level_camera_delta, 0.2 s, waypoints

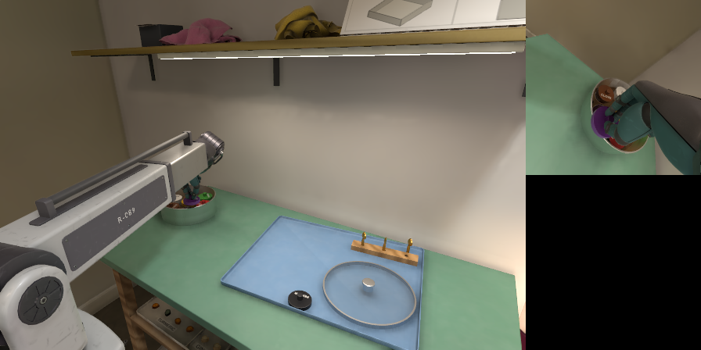R -268 471 985, 1 100 0, -80 1 59, 5, tips 15 38 121, 24 59 122, 7 57 123, -8 28 65, -17 31 56. Base. Camera 586, -1 38 93, 100 3 0

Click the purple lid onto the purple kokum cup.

R471510518501499501495t501512495i499494498m500494497r500500498l500500501 B500500500
